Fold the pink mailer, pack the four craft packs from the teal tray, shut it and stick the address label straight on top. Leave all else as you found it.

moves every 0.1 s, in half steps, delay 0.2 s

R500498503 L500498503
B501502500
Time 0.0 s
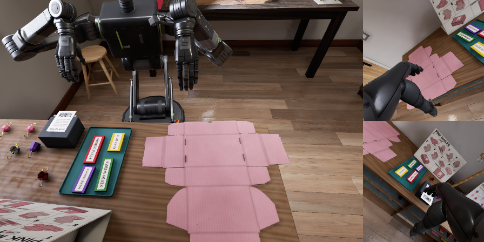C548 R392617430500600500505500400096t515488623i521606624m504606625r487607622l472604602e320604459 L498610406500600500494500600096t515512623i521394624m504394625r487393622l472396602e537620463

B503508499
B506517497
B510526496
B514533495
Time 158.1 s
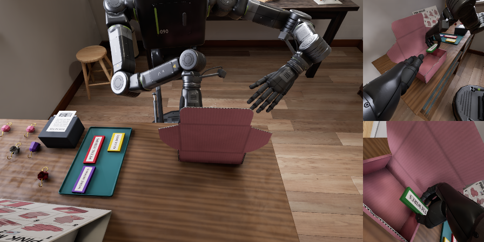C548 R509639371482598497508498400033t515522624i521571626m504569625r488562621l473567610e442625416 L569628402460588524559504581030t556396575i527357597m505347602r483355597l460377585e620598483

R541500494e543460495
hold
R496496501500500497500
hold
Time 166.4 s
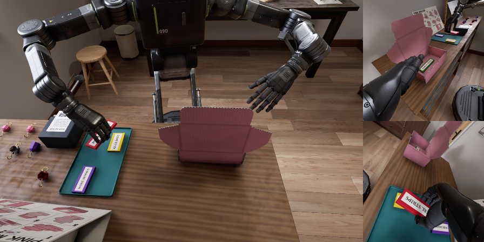C548 R424645371501600499591498460039t515517624i520572625m503572625r487571621l473568610e359585443 L569628402460588524559505581030t556396575i527357597m505347602r483355597l460377585e620598483

R623488501501534499500e550504427
R623488498500534500500e561504419
R623488498500534500500e574510415
R622488500499534499500t499523495i500487497m501494498e586516417
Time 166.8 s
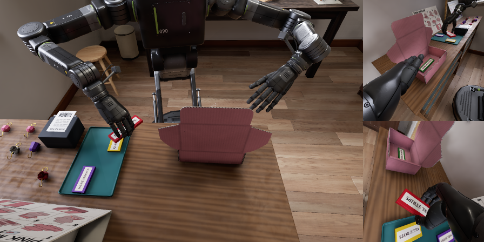C548 R448641373502600499576498435039t515517624i520572625m503572625r487571621l473568610e365585433 L569628402460588524559504581030t556396575i527357597m505347602r483355597l460377585e620598483

R620488501499542499500e603518417
R622490502500552500500e626520418
R623494504500558500500e646520424
R622496502499562499500e661516437
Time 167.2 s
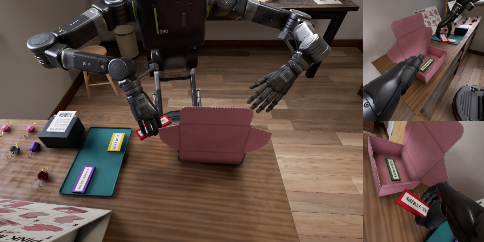C548 R474639372501600498556498417039t514518624i521571625m504572625r487571621l473568610e383587415 L569628402460588524559504581030t556396575i527357597m505347602r483355597l460377585e620598483

R619500497500556500500e662514455
R620502490500546500500e665510472
R618504484500538500500e654506490
R615504481499532501500e650502506
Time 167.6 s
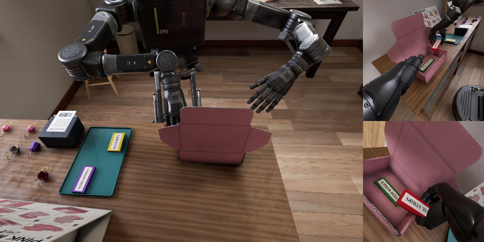C548 R497638372501600498522497402039t514518624i521571625m504572625r487571621l473568610e416591402 L569628401460588524559504581030t556396575i527357597m505347602r483355597l460377585e620598483

R584502489499522499500t502523495m500493498e610500511
R535500496499510499500
hold
hold
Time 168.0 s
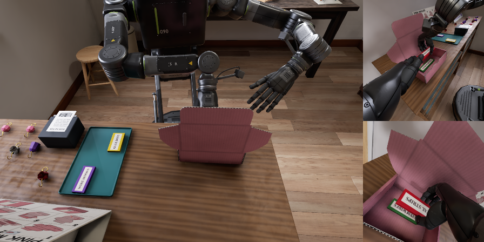C548 R524639369500600498495498400039t514518624i521571625m504572625r487571621l473568610e445592402 L570628402460588524559505581030t556396575i527357597m505347602r483355597l460377585e620598483

hold
hold
hold
R499498501
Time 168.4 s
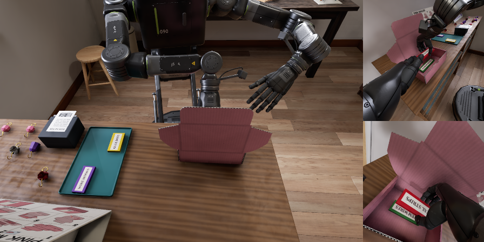C548 R524639369500600497493497400039t514518624i521572625m504572625r487571621l473568610e446591402 L569628402460588524559505581030t556396575i527357597m505347602r483355597l460377585e620598483

hold
hold
R497534500
R499572499
R499594499
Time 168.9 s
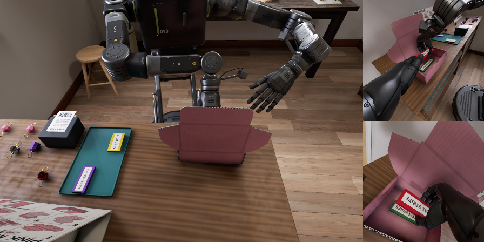C548 R524639368500600497494497400039t514518624i521572625m504572625r487571621l473568610e446592402 L569628402460588524559505581030t556396575i527357597m505347602r483355597l460377585e620598483

R500586500
R499560501e507526510
R497532503t501517497i500490498m500495499
R497510503t500506500i500497500m500498500r500499500
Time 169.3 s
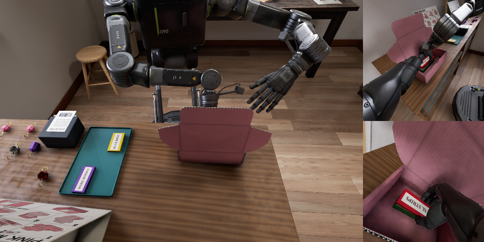C548 R524654368500600498494498400039t514518624i521572625m504572625r487571621l473568610e447601405 L569628402460588524559505581030t556396575i527357597m505347602r483355597l460377585e620598483

Rt500499500i500501500m500501500r500501500l500501500
Rt500499500i500501500m500501500r500502500l500502500
Rt500499500i500502500m500502500r500502500l500503500
Rt500499500i500502500m500503500r500502500l500503500
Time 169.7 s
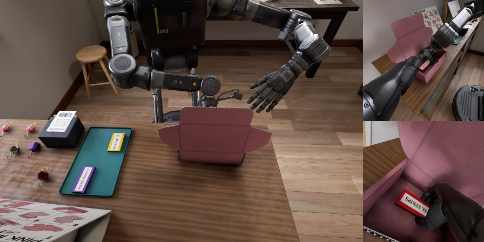C548 R524661368500600497494497400043t514515625i521573626m504573626r487572621l473568610e447602405 L569628402460588524559505581030t556396575i527357597m505347602r483355597l460377585e620598483

Rt500495500i500507500m500507500r500507500l500507500
Rr500508500l500512500
Rt500499500l500511500
hold
Rt501502500
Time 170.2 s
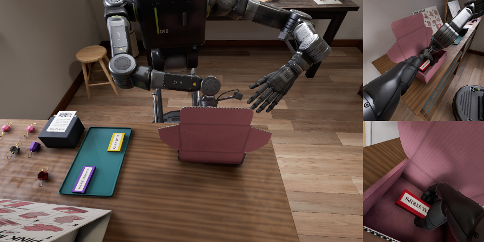C548 R524661368500600497494497400053t514511625i521579626m504580626r487579621l473577610e447602405 L569628402460588524559505581030t556396575i527357597m505347602r483355597l460377585e620598483

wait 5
R496496501
hold
hold
hold
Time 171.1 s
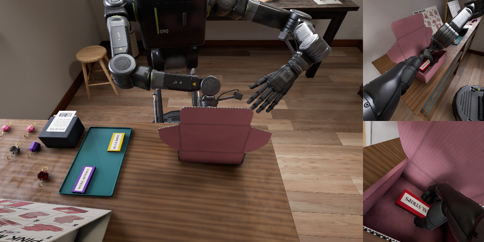C548 R524661368500600497494497400053t515513625i521580626m504581626r487581621l473584610e447602405 L569628402460588524559505581030t556396575i527357597m505347602r483355597l460377585e620598483

R499436504
R494376508500498500500e490440481
R473360515500488500500e459428475
R439384523500476500500
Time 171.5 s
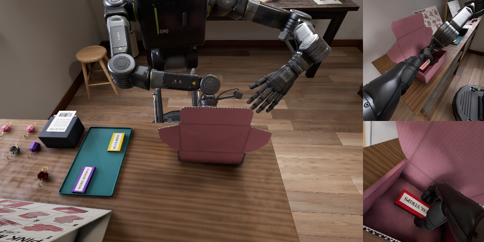C548 R524657368500600498493498400053t515513625i521580626m504581626r487581621l473584610e446601405 L569628401460588524559505581030t556396575i527357597m505347602r483355597l460377585e620598483

R398428529500458500500
R365466533501444501500
R349492531501436501500e303490534
R350500525500432500500e301486561
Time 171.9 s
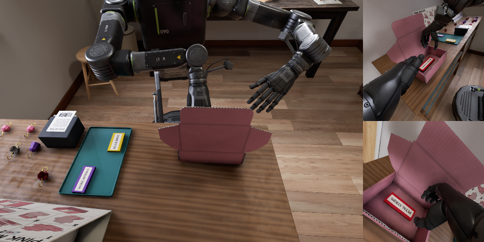C548 R516634371501600497506497400053t515513625i521580626m504581626r487581621l473584610e429589400 L570628402460588524559505581030t556396575i527357597m505347602r483355597l460377585e620598483

R360504513501428501500
R367510503501426501500
R381512489500434500500e387476581
R387514478497444500500
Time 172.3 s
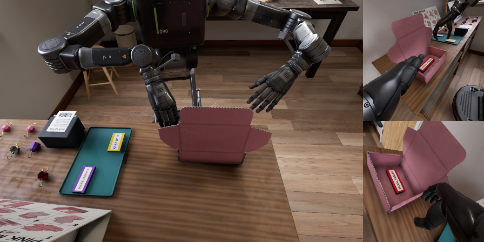C548 R482633377501600497556497417053t515513625i521580626m504581626r487581621l473584610e389587411 L569628402460588524559505581030t556396575i527357597m505347602r483355597l460377585e620598483

R390514461496452501500t500499500i500501500m500501500r500501500
R387522437491460503500
R384526417487468504500t500498500i500502500m500502500r500502500l500502499
R380530410483470505500
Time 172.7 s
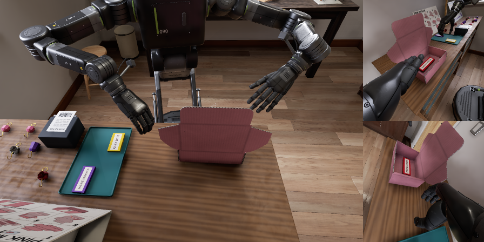C548 R458636372501600496585497448053t515513625i521581626m504581626r487582621l473584610e371584426 L569628402460588524559505581030t556396575i527357597m505347602r483355597l460377585e620598483

R383530410483470505500t500498500i500502500m500502500r500502500l500502500
R383530410483470505500
R390528414484472507500t500498500i500502500m500502500r500502500l500501500e527518474
R397526422484474507500l500501500e536514465
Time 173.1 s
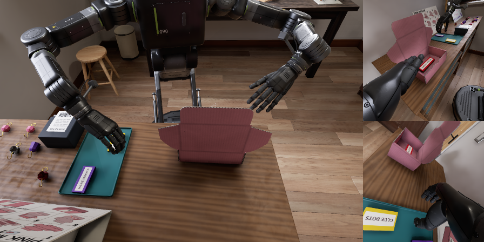C548 R434642353500599486595496469057t515511625i521583626m504583626r487584621l473586609e369588429 L569628402460588524559505581030t556396575i527357597m505347602r483355597l460377585e620598483

R405522427484478507500e548514457
R434516452489484505500
R471506481
hold
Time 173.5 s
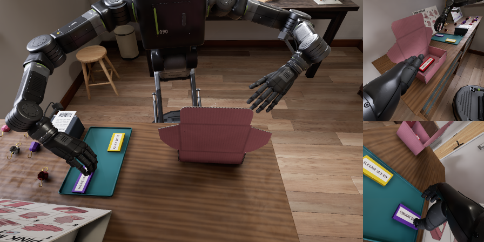C548 R413648336501597476599496488060t515509625i521584626m504585626r487585621l473587609e376592422 L569628401460589524559505581030t556396575i527357597m505347602r483355597l460377585e620598483

R499496501
hold
hold
hold
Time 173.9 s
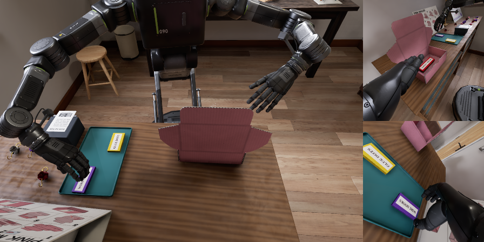C548 R409649333500597474600497491060t515509625i521584626m504585626r487585621l473587609e379592420 L569628402460588524559505581030t556396575i527357597m505347602r483355597l460377585e620598483

hold
hold
R500498503
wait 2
R501498501
hold
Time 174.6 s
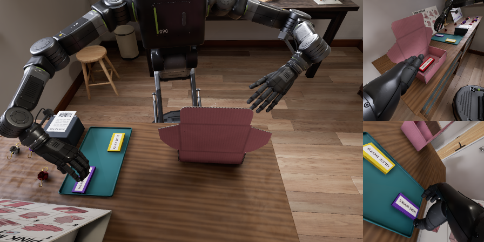C548 R409649333500597474600498491060t515509625i521584626m504585626r487585621l473587609e379592420 L569628402460588524559505581030t556396575i527357597m505347602r483355597l460377585e620598483

R503504503r500498500l500498500
R506526506t500505500i500498500m500498500
R508548506t500502500
R507560504t500504500
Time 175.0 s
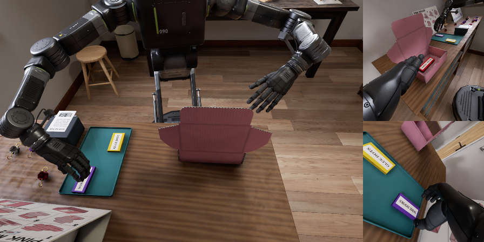C548 R410650333500597474600498491060t515509625i521584626m504585626r487584621l473586609e379593420 L569628402460588524559505581030t556396575i527357597m505347602r483355597l460377585e620598483

R503554503t500499500
R500540503t500502500i500499500m500499500r500498500l500498500
R500524503t500499500i500500499r500499500l499500500
Rt500502500i500499500r500499500l500499500
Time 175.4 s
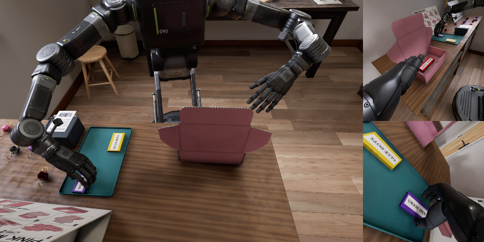C548 R411660334500597474600498491055t515513625i521583626m504583626r487584621l473585609e381598420 L569628401460588524559504581030t556396575i527357597m505347602r483355597l460377585e620598483

Rt500500499m500499500
Rt500501500i500499500m500498500r500499500
Rt500506500i500493500m500493500r500493500l500494500
Rt500511500i500488500m500488499r500488500l500489500
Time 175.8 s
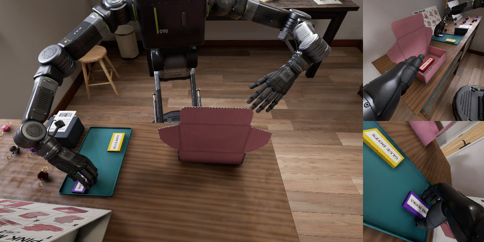C548 R411663334500596474600498491054t515513624i521582625m504582626r487582621l473584609e382599419 L569628402460588524559505581030t556396575i527357597m505347602r483355597l460377585e620598483

Rt500512500i500488500m500489499r500489500l500489500
Rt500501500i500495500m500499500r500495500l500496500
Rt501505499m501499499r500497500l500497500
Rt501514498i500494499m501496499
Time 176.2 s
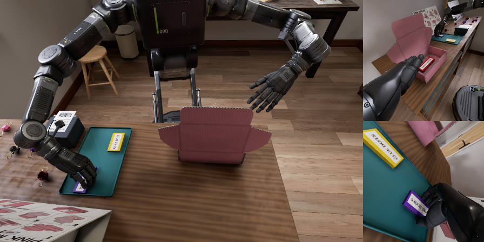C548 R411663334500596474600497491041t515518625i521574626m503574626r487570621l473573609e382600419 L569628402460588524559505581030t556396575i527357597m505347602r483355597l460377585e620598483

Rt502522495i500490497m500494498
Ri500489497m500493498
Rt502522495i500486497m500491498r500498500l500498500
Rt502521495
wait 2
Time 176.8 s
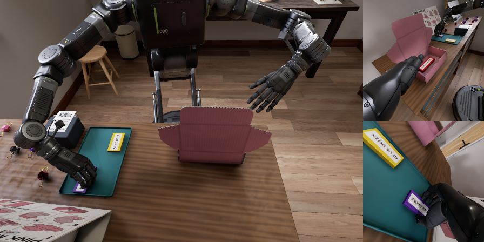C548 R411663334500596474600497491039t515520624i521574625m504574625r487567621l473570609e382600419 L569628402460588524559505581030t556396575i527357597m505347602r483355597l460377585e620598483

R504456516500504500500
R512416533500510500500e438454537
R523418556500520500500e425448555
R535452577500526500500
R542470590500530500500
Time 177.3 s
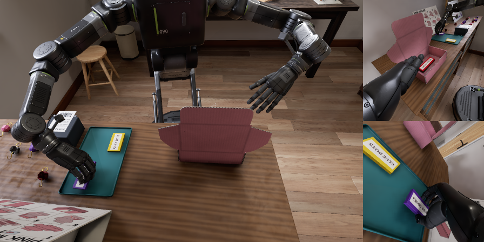C548 R412655336499596474599498487038t515521624i522574625m504572625r487567621l473569609e376595423 L569628401460588524559504581030t556396575i527357597m505347602r483355597l460377585e620598483

R550468601501536499500
R560468603500538497500
R569470595500538497500
R581474578501538499500
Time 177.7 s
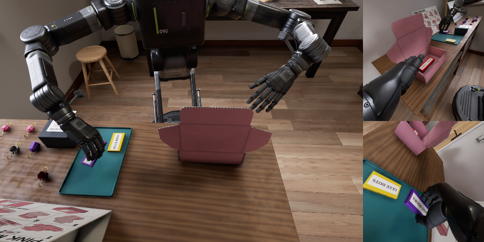C548 R419648351493596474595498469038t515521624i522575625m504572625r487567621l473569609e362587438 L569628402460588524559505581030t556396575i527357597m505347602r483355597l460377585e620598483

R601480547501536499500e523520464
R618484519501536499500
R629488507501536499500
R627488502500534500500
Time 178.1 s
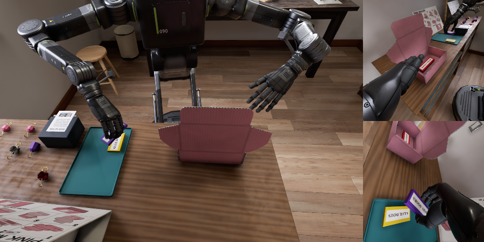C548 R436642370486596477581498442038t515521624i522575625m504572625r487567621l473569609e360586440 L569628402460589524559505581030t556396575i527357597m505347602r483355597l460377585e620598483

R626488504500534500500
R627488505500538500500e628524405
R627490505499544499500e649518412
R627492505500552500500e666508424
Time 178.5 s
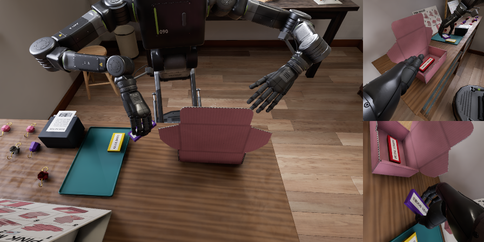C548 R460640371482596481567498426038t515521624i522575625m504572625r487567621l473569609e380594419 L569628401460588524559504581030t556396575i527357597m505347602r483355597l460377585e620598483

R627494502500560500500e681504440
R625494497500560500500e685502464
R622500494499550501500e673502486
R620502487499538501500e663496505
